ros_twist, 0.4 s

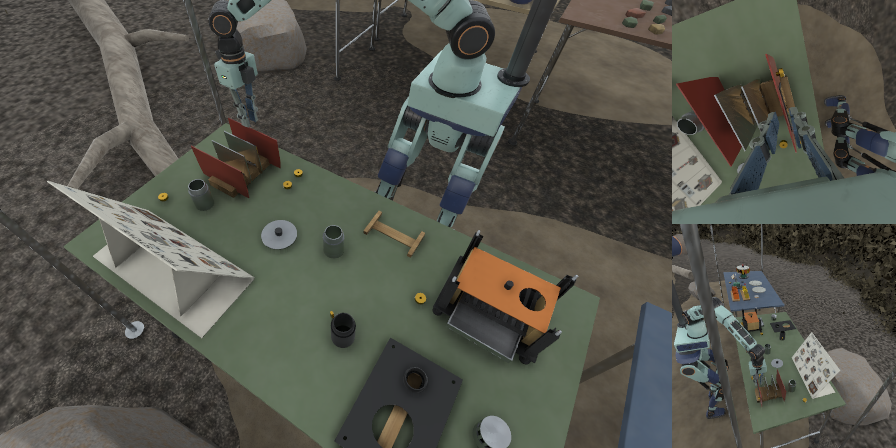R 387 -493 169, 2 5 -100, -100 2 -2, 22. Base. Camera 1024 240 866, -50 -33 -80, -55 84 0

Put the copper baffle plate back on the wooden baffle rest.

twist: {linear: {x: 0.009, y: 0.059, z: 0.048}, angular: {x: 0.00, y: 0.00, z: 0.07}}
gripper: {position: 0.044}
cmd_vel: {linear: {x: 0.000, y: 0.000}, angular: {z: 0.000}}
